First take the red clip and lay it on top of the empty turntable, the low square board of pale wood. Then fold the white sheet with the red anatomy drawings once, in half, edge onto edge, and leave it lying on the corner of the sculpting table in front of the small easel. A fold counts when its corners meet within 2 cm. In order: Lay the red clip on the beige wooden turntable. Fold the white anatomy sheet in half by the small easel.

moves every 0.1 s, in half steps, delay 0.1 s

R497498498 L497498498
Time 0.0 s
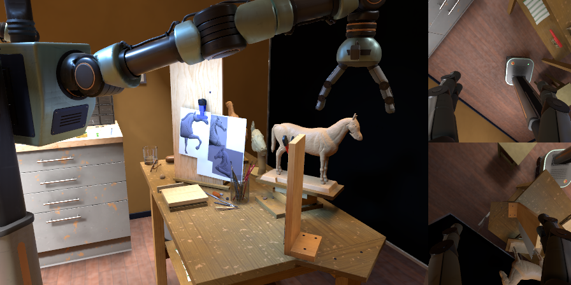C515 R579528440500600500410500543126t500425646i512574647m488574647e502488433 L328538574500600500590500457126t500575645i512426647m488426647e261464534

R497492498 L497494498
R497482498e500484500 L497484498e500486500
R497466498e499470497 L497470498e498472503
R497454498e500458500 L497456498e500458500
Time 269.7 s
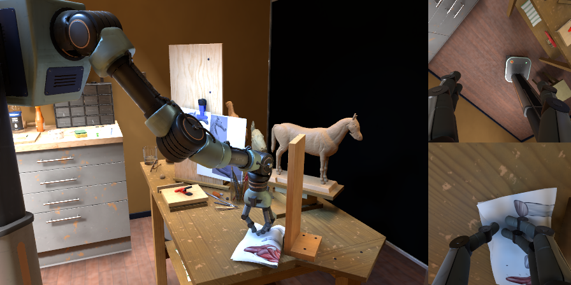C515 R532639497500600501589501454006t500490644i512517645m488510644e478548448 L327514574500600500590500457126t500575645i512426647m488426647e261439534

Rt500500501m500503501
Rt500499501i500497501m500503501
Ri500498501m500504501
hold
Rt500498501
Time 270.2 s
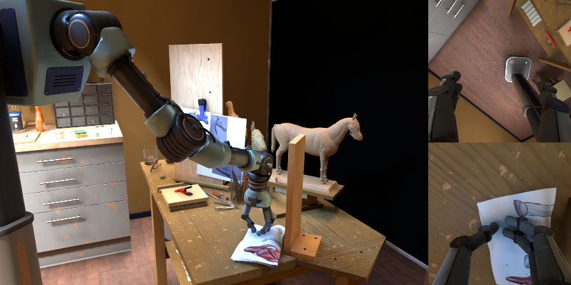C515 R532639497499600501589501454007t500490644i512517645m488512645e478548448 L327514574500600500590500457126t500575645i512426647m488426647e261439534

R495512497499500502500i500499501
hold
R490514497
R486514496
R477514496t500497501
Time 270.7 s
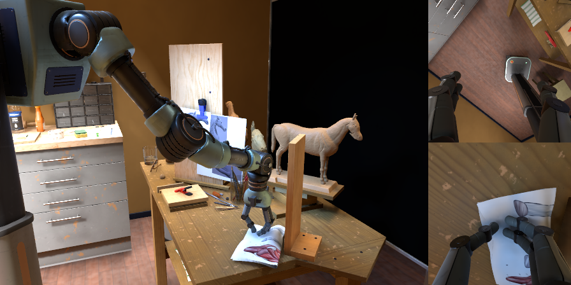C515 R532639497500600501589500454007t500490644i512517646m488512645e478549448 L327514574500600500590500457126t500575645i512426647m488426647e261439534

R471514495
R465514493
R458514492m500503502
R453512489498498503500
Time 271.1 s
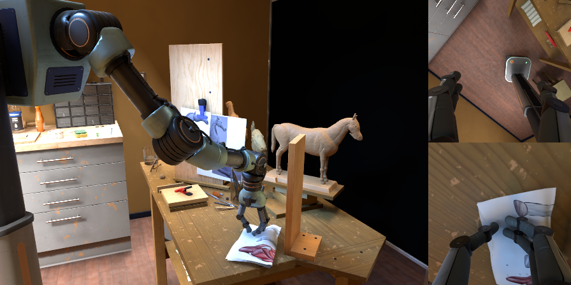C515 R528639497500600501589500454007t500490644i512517646m488512645e477549445 L327514574500600500590500457126t500575645i512426647m488426647e261439534

R449512489498494503500
R447514488500490504500m500503501
R443514486500488504500
R438514483500482504500
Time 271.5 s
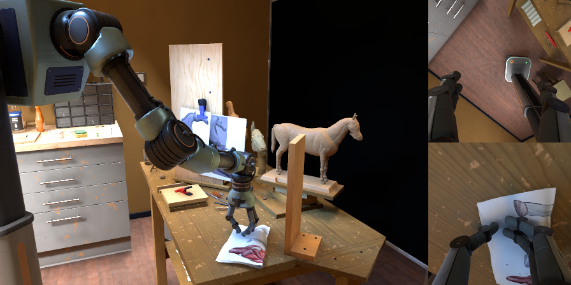C515 R517639496500600501592500460007t500490644i512517646m488512645e472551437 L327514574500600500590500457126t500575645i512426647m488426647e261439534

R439512481498480503500
R440512479498478503500
R440512479500478504500
R440512477500478504500
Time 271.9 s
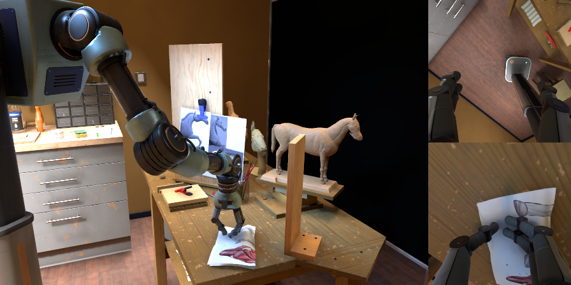C515 R505639494500600501597500475008t500490644i512517646m488512645e467551430 L327514574500600500590500457126t500575645i512426647m488426647e261439534

R442512473498478503500
R446512473498478503500
R449512473498478503500
R451512472498478503500
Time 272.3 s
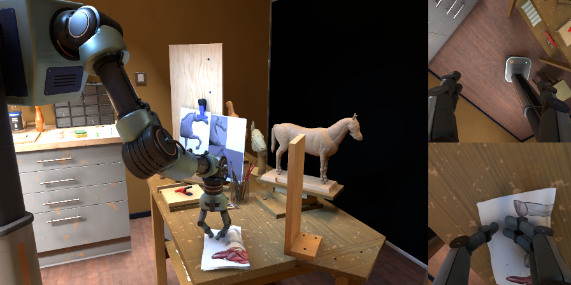C515 R495639490500600501600500492008t500490644i512517646m488512645e462550424 L327514574500600500590500457126t500575645i512426647m488426647e261439534

R454514471498478503500
R458514473498478503500
R462512474498476503500
R467512477498478503500
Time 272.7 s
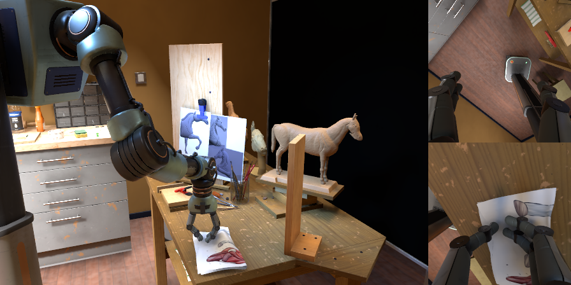C515 R487639486500600501600500508008t500490644i512517646m488512645e458549419 L327514574500600500590500457126t500575645i512426647m488426647e261439534

R475512479498482503500
R480512482498488503500
R487512486498492503500
R490512490
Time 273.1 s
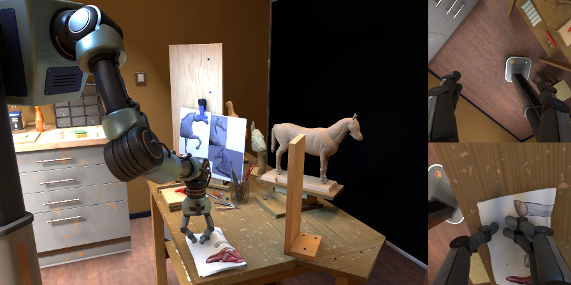C515 R484639484500600501598500519008t500490644i512517646m488512645e457549416 L327514574500600500590500457126t500575645i512426647m488426647e261439534

hold
hold
hold
R500512493498498499500t500497501
R503512495500496493500t500495501i500499501m500504501
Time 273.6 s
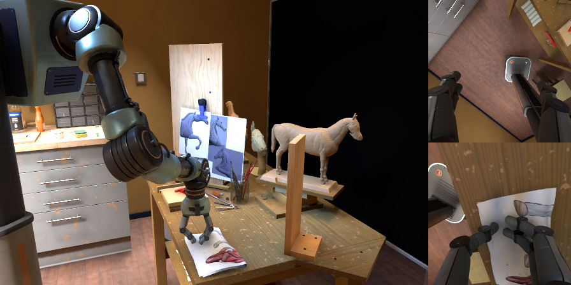C515 R483639484500600501598499520008t500490644i512517646m488512645e456549416 L327514574500600500590500457126t500575645i512426647m488426647e261439534

R505512496503496488500t500493501i500500501
R505510496503496483500t500491502i500503501m500506502
R508508498503496483500t500490502i500504501m500507502
R510508499502496485500t500488503i500506501m500509502
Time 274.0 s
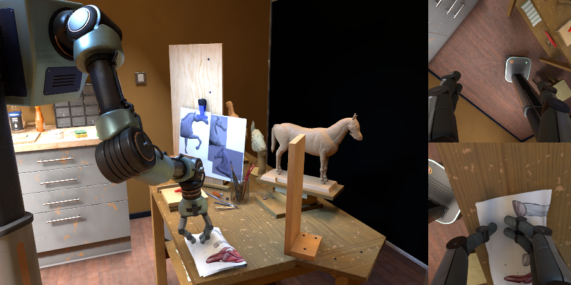C515 R484639484511599503597489523014t500485643i512517646m488516646e452549415 L327514573500600500590500457126t500575645i512426647m488426647e261439534

R510510499t500487503i500507501m500509501
R510510499501498498500t500486503i500504500m500510501
R512510500499498502500t500484503i500504500m500511500
R512510500499498502500t500483503i500503500m500510500
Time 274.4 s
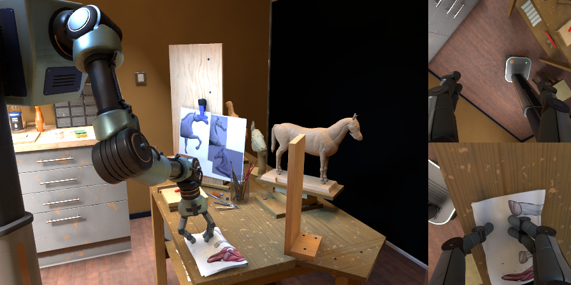C515 R486638485513599504596486524027t500479644i512523647m488523646e453549415 L327514573500600500590500457126t500575645i512426647m488426647e261439534

R510512499499498502500t500481503i500505500m500512500
R508512498499498502500t500481502i500505500m500511500
R508512498499498502500t500480502i500505500m500512501
R508512498499498502500t500479502i500506500m500512501
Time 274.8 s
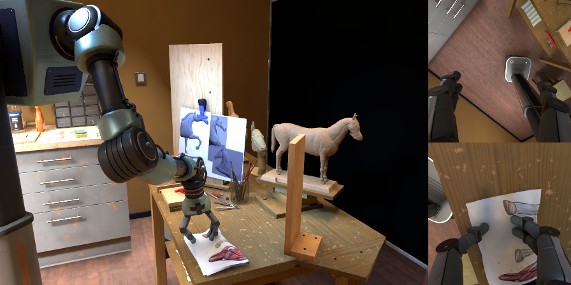C515 R488638486511599503596488526041t500471644i512528647m488531646e455549416 L327514573500600500590500457126t500575645i512426647m488426647e261439534

R506512497t500478502m500512501
R506512497500500500500t500477501i500506500m500514500
R506512497500500500500t500477501i500507500m500514500
R505514496499500502500t500476501i500509500m500513500
